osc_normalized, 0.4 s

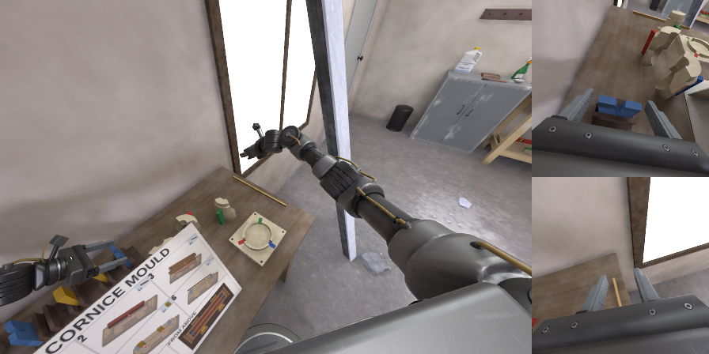R 815 -86 184, 65 44 -62, 57 -82 0, 46. L 494 420 82, 51 -59 -62, -76 -65 0, 90. Base. Camera 130 -18 683, 70 -16 -69, -23 -97 0

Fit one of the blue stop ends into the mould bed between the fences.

[0.000, 0.000, 0.000, 0.000, 0.000, 0.000, 0.16, -0.003, 0.002, -0.003, 0.000, 0.000, 0.000, 0.45, 0.000, 0.000, 0.000]
